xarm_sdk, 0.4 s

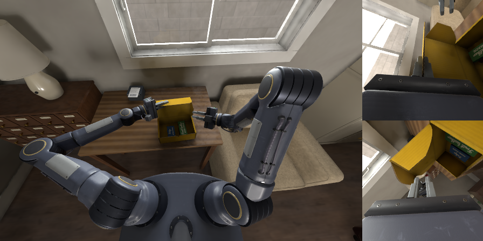R 474 -77 961, 45 85 -27, -65 11 -75, 14. L 528 85 999, 56 -82 -13, -29 -5 -95, 2. Base. Head 0 54. Camera 45 1 1505, 58 0 -81, 0 -100 0
right.set_servo_cartesian([473.7, -76.9, 961.4, -109.5, 36.9, -40.0])
right.set_gripper_position(111)
left.set_servo_cartesian([528.1, 84.8, 998.9, -97.9, -15.4, -143.6])
left.set_gripper_position(18)
base.move(0.0, 0.0, 0.0)
head.move(0.0, 54.4)

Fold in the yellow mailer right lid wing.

right.set_servo_cartesian([501.2, -60.9, 1012.9, -102.5, 12.4, -38.2])
left.set_servo_cartesian([528.2, 85.0, 999.1, -97.6, -15.5, -143.7])
left.set_gripper_position(0)
